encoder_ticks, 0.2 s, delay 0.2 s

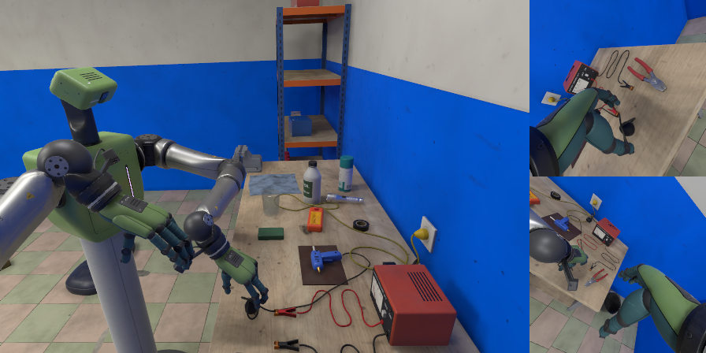R joints 80 47 -43 101 77 -96 17, 554 -230 1232, 0 0 -100, 88 47 0, 96, tips 15 -12 123, 21 106 124, 4 106 125, -13 107 122, -28 104 102. L joints 82 8 -88 83 44 -88 72, 607 -38 989, -1 16 -99, -100 0 1, 82, tips 15 2 124, 23 -92 126, 6 -96 125, -10 -40 66, -22 -39 59. Camera 959 -542 1583, -44 81 -39, 88 46 -4
2960,2588,1564,3196,2925,959,2244,96,15,-12,123,21,106,124,4,106,125,-13,107,122,-28,104,102,2977,2143,1046,2989,2551,1050,2867,82,15,2,124,23,-92,126,6,-96,125,-10,-40,66,-22,-39,59

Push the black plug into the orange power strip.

2960,2588,1564,3196,2925,959,2244,96,15,-12,123,21,106,124,4,106,125,-13,107,122,-28,104,102,2939,2141,1008,2961,2518,1102,2886,59,15,-11,124,24,-82,126,6,-85,125,-10,-40,66,-22,-39,59
